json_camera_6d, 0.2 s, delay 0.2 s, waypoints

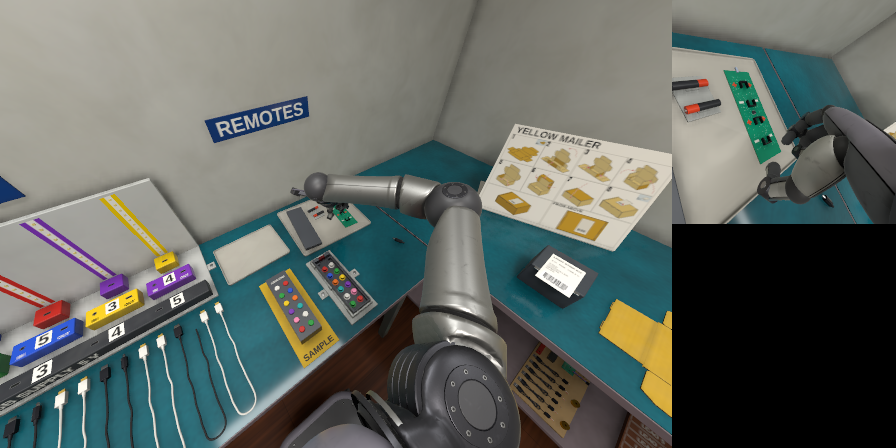R 1 -35 732, 0 67 74, 55 -62 56, 15, tips 14 19 91, 15 56 91, 5 37 62, -8 34 56. Base. Head -36 47. Camera 591, 0 -68 -73
{"arm": {"position": [0.001, -0.035, 0.732], "rotation": [-0.835, -0.404, 0.374, 0.551, -0.617, 0.562], "gripper": 0.015, "thumb": [0.014, 0.019, 0.091], "index": [0.015, 0.056, 0.091], "middle": [0.005, 0.037, 0.062], "ring": [-0.008, 0.034, 0.056]}, "base": [0.000, 0.000, 0.000], "head": [-0.630, 0.817]}

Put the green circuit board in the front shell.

{"arm": {"position": [0.020, -0.066, 0.783], "rotation": [-0.498, -0.631, 0.595, 0.867, -0.365, 0.339], "gripper": 0.010, "thumb": [0.014, 0.023, 0.091], "index": [0.015, 0.056, 0.092], "middle": [0.005, 0.037, 0.063], "ring": [-0.008, 0.034, 0.055]}, "base": [0.000, 0.000, 0.000], "head": [-0.629, 0.817]}
